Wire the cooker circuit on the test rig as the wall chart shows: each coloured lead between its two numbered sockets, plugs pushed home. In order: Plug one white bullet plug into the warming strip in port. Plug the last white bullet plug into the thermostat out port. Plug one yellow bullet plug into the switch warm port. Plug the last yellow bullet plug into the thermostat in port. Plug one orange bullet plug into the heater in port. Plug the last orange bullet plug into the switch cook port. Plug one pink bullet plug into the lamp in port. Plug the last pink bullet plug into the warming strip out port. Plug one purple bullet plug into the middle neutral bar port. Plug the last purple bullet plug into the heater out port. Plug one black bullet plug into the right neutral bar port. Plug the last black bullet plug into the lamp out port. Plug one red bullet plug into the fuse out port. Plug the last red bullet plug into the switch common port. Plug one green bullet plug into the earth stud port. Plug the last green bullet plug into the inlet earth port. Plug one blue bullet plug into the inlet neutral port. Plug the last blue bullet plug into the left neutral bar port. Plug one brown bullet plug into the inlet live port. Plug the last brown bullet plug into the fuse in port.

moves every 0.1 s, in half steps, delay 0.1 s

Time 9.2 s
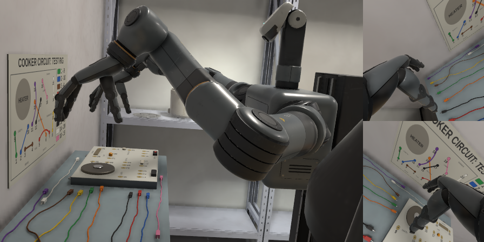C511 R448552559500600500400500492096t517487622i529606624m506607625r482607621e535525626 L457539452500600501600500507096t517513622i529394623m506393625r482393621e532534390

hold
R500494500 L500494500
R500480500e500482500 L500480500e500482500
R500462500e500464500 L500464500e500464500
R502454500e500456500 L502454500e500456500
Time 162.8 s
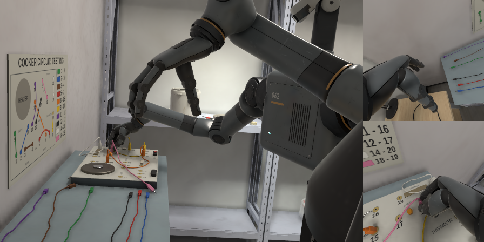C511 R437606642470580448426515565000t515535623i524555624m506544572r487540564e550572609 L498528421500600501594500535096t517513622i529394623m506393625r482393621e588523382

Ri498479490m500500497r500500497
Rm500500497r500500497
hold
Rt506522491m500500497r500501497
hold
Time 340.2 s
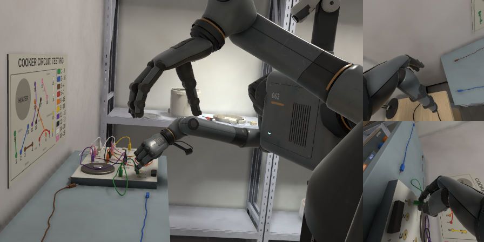C511 R473603571436576506467479408000t517536623i524557625m506545563r486543556e596577607 L498528421500600501594500535096t517513622i529394623m506393625r482393621e588523382

Rt503512496i499487495
R502502500500500498500t503511497i499488496
R506502501497500494500t504512496i499487495
R512504500495500491500
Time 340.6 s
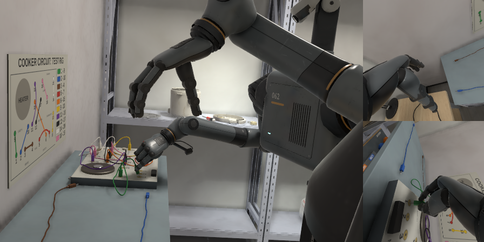C511 R473603571436577505467479408000t516536623i524557625m506545563r486543556e596577607 L498528421500600501594500535096t517513622i529394623m506393625r482393621e588523382

R514504500495500491500t504514495i499484494
R514506500497500490500t504516494i498482492
R508506501497500494500t504519493i498480491
R502508502t505516494i499482492
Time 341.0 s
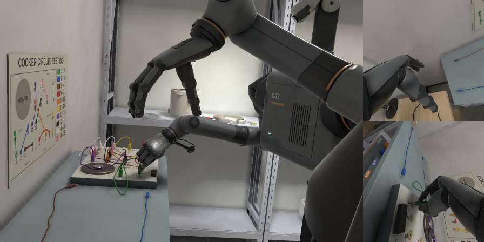C511 R476604571441581503465478409000t516537623i524556625m506545563r486543556e597575608 L498528421500600501594500535096t517513622i529394623m506393625r482393621e588523382

Rt505513496i499485494
Rt506516495i499482493
Rt506518493i498480491
Rt506520492i498478490
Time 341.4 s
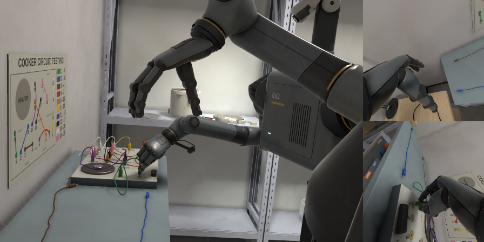C511 R476604571441581502465477409000t515537623i524557625m506545563r486543556e597575608 L498528420500600501594500535096t517513622i529394623m506393625r482393621e588523382

R500506502t507523490i498474487
R500506502496500501500t507524490e505506491
R501508506494502503500i498473486
R501512506496500503500
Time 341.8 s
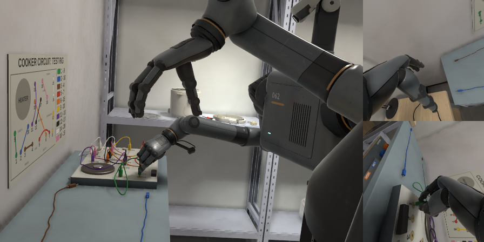C511 R476604571441581501466475409000t515538623i524556625m506545563r486543556e598576607 L498527420500600501594500535096t517513622i529394623m506393625r482393621e588523382

R501514504
R499514504500500500500
R497520506
R497524506t509524490
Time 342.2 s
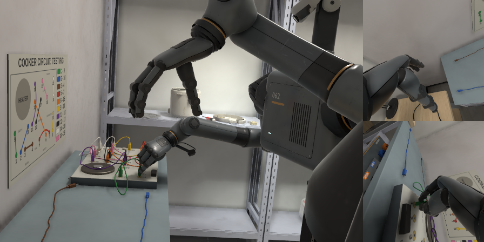C511 R476605571440580499466473410000t514538623i524556625m506545563r486543556e599576606 L498527420500600501594500535096t517513622i529394623m506393625r482393621e588523382

R497526506
R497526506
R497522506
R497524506
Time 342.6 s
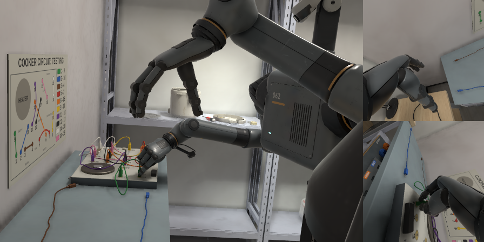C511 R476607571439579499466473410000t514538622i524556625m506545563r486543556e599576606 L498527420499600501594500535096t517513622i529394623m506393625r482393621e588523382

R497526506t506523490
hold
hold
R495514507
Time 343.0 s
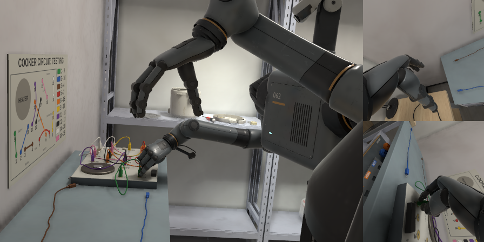C511 R477608572439579499466473410000t510540621i524556625m506545563r486543556e599577606 L499527420499600501594500535096t517513622i529394623m506393625r482393621e588523382

R495508505
R495502505
R496498503
R496498503
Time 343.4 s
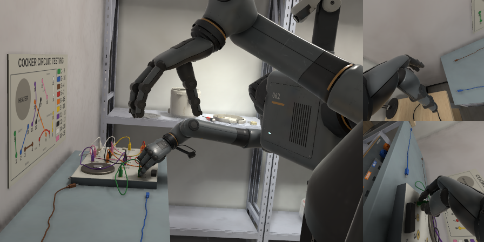C511 R477608572440580499466473410000t510540622i524556625m506545563r486543556e599576606 L498528420500600501594500535096t517513622i529394623m506393625r482393621e588523382

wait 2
Rt504511496i499486494
Rt500501500i500499500
Rt500499500i500501500
Rt500499500i500501500
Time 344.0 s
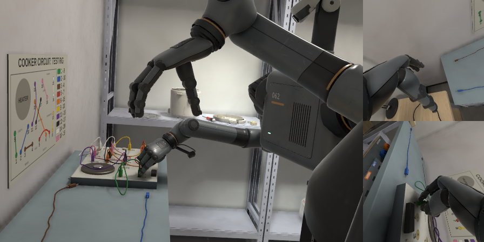C511 R477607572440580499466474410000t510539622i524557625m506545563r486543556e599576606 L498527420500600501594500535096t517513622i529394623m506393625r482393621e588523382

Rt500498500i500501500
Rt500497500i500502500
Rt503494501i501504499m500499504r500499504
Rt505495501i501504498m500498507r500499505
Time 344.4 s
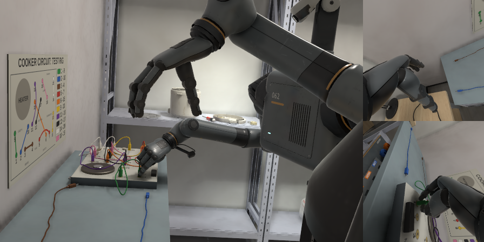C511 R476607572440580500466474410000t510536622i525560626m506545563r486543556e599576606 L498528421500600501594500535096t517513622i529394623m506393625r482393621e588523382

Rt505496501i500503499m500498507r500499505
Ri500501500m500500506r500499505
Rt502499501i500499501m500501505r500499505
Rr500499504
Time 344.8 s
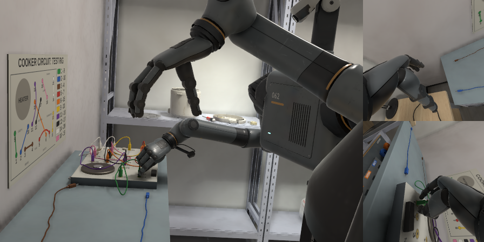C511 R476607572440580500466474410006t515531623i525564624m506543571r487541563e599576606 L498527421500600501594500535096t517513622i529394623m506393625r482393621e588523382

R502490500m500500502
R506474497
R508458497498500498500
R510446499
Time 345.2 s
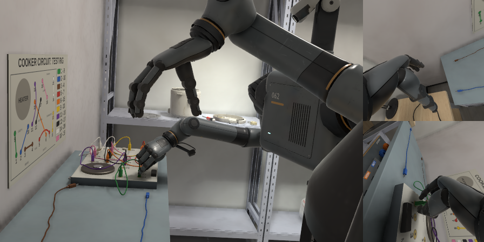C511 R477606572440580500466474410006t516530624i525563625m506544575r487540566e599576607 L498528421500600501594500535096t517513622i529394623m506393625r482393621e588523382

R508444499
R506452499
R502468500
R500486500
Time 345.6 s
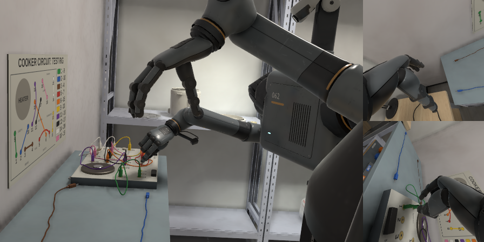C511 R479594571441581499465474410006t516531624i525562625m506544575r487540567e599573609 L498527421500600501594500535096t517513622i529394623m506393625r482393621e588523382

hold
hold
L500498500
R500490500e501494496 L500490500e500490500
R500474500e501478496 L500474500e500474500
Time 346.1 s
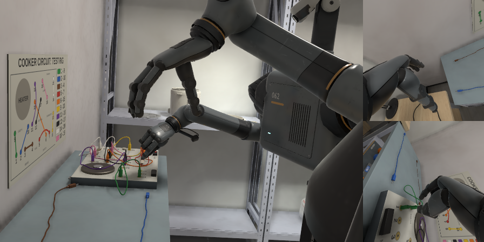C511 R479592571441581499465474410006t516531624i525562625m506544575r487540567e599573609 L498527421500600501594500535096t517513622i529394623m506393625r482393621e588523382

R502460500e500462500 L500460500e500460500
R502456500e500458502 L502456500e500458500
R500460500e500460500 L502460500e500460500
R500474500e502470498 L500474500e502472500
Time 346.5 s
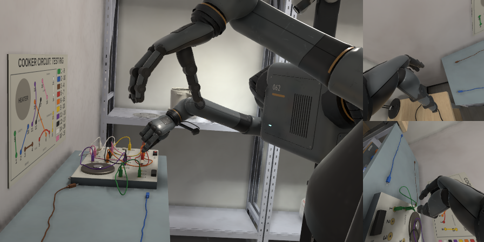C511 R479584571441581499465473410006t516531624i525562625m506544575r487540567e599566609 L498520421500600501594500535096t517513622i529394623m506393625r482393621e588516382

hold
hold
hold
hold
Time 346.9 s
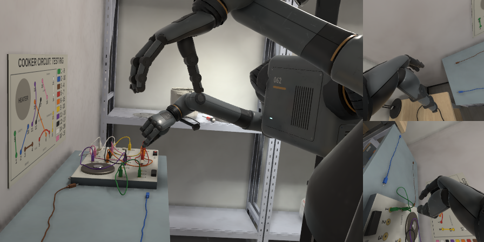C511 R479581571441581499465473410006t516531624i525562625m506544575r487540567e599562609 L498517421500600501594500535096t517513622i529394623m506393625r482393621e588512382

R500498500
R502490500
R504472497
R496460486
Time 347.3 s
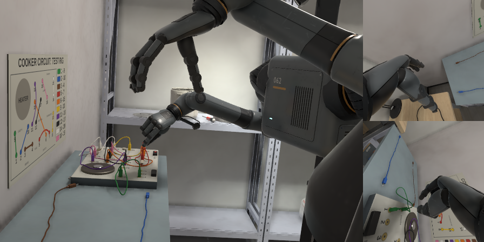C511 R479579571441581499465473410006t516531624i525562625m506544575r487540567e599562609 L498517421500600501594500535096t517513622i529394623m506393625r482393621e588512382

R473468465
R446484443502502498500
R426506429503508495500 L498500500
R423522426509516489500e386538481
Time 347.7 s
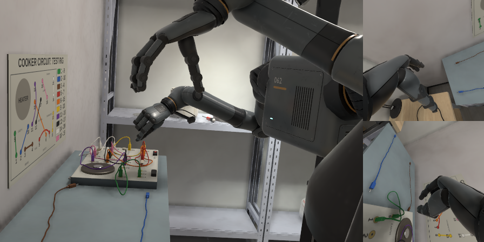C511 R472574562442581500464475410006t516531624i525562625m506544575r487540567e590564611 L498516421500600501594500535096t517513622i529394623m506393625r482393621e588512382

R434526430513528480500e380540466
R446522441517538476500e379530458
R455522448517542474500e384522451
R463526453515544474500
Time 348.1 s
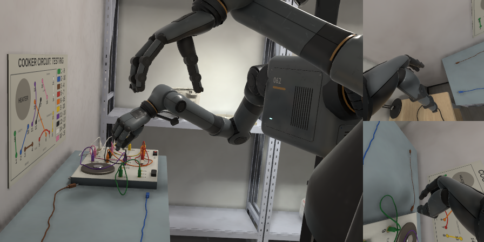C511 R458580549458588520442491419006t516531624i525562625m506544575r487540567e564571605 L498517421500600501594500535096t517513622i529394623m506393625r482393621e588512382

R474532457511548476500
R487536461507550481500
R504538469504552487500
R521540477503554495500
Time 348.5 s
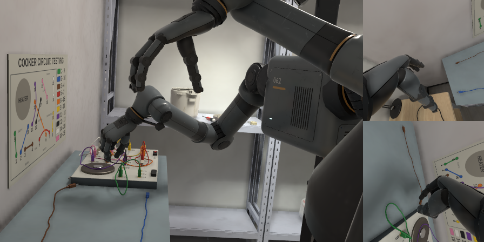C511 R455587541484591537417508445006t516531624i525562625m506544575r487540567e545574592 L498517421500600501594500535096t517513622i529394623m506393625r482393621e588512382

R536540485505552505500
R545540492506550515500
R552538499511548521500
R555536501515546522500
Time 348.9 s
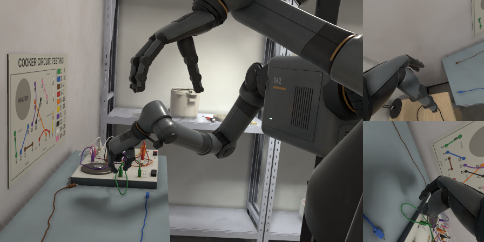C511 R462595538495590543403506477006t516531624i525562625m506544575r487540567e547579583 L498517421500600501594500535096t517513622i529394623m506393625r482393621e588512382

R557536502517544524500
R561538504519540524500
R562540508521534519500e540518480
R558540510516526514500e551520473
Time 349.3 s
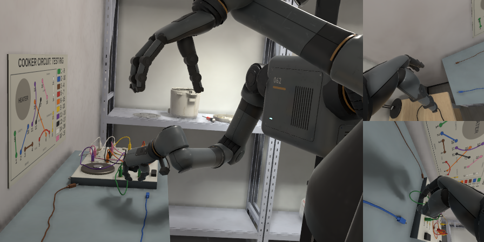C511 R476604540496582556402487512006t516531624i525562625m506544575r487540567e555584580 L498517421500600501594500535096t517513622i529394623m506393625r482393621e588512382

R546538510509514507500e560516478
R529530508e549510487
R515516506e525504495
hold
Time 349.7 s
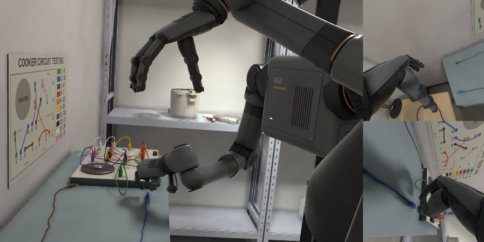C511 R484611542498579561404481520006t516531624i525562625m506544575r487540567e566587576 L498516421500600501594500535096t517513622i529394623m506393625r482393621e588512382

hold
hold
hold
R500510500
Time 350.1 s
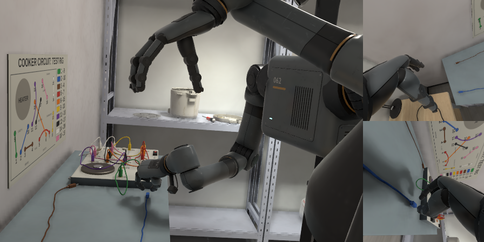C511 R485611542498579561404481520006t516531624i525562625m506544575r487540567e567587575 L498517421500600501594500535096t517513622i529394623m506393625r482393621e588512382

R500518500
R500522500
R500520500
R500516500
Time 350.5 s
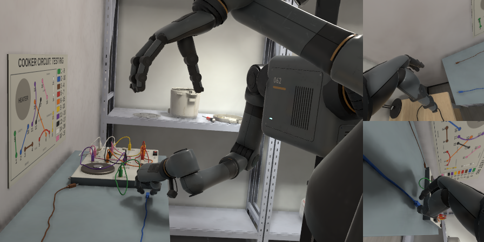C511 R484614542498579561404481520006t516531624i525562625m506544575r487540567e568587575 L498517421500600501594500535096t517513622i529394623m506393625r482393621e588512382

R502512500
hold
R500506500t501499500
Rt502498500
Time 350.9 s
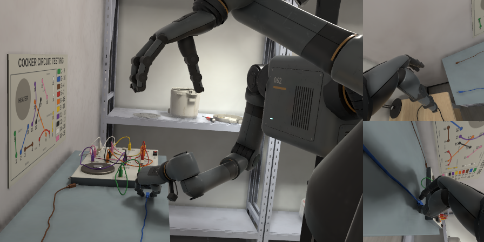C511 R485616542498579562404481520005t515532623i525562625m506544575r487540567e568587575 L498516421500600501594500535096t517513622i529394623m506393625r482393621e588512382

hold
Rt502502500i500496500
Rt502504501i500494500
hold
Rt501505500i499492499
Rt501507499i499491499
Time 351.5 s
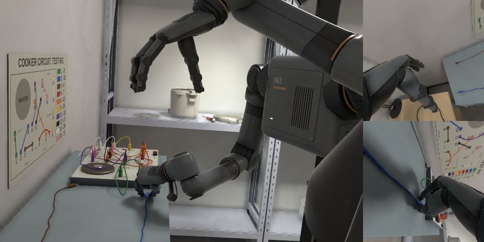C511 R484616542497579562404481520002t516533624i525560626m506544575r487540567e568587575 L498517421500600501594500535096t517513622i529394623m506393625r482393621e588512382

Rt501507500i499491499
R502506502t501506498i499491496
Rt502515494i498483492m500500497r500500498
Rt504522490i498474487r500500497
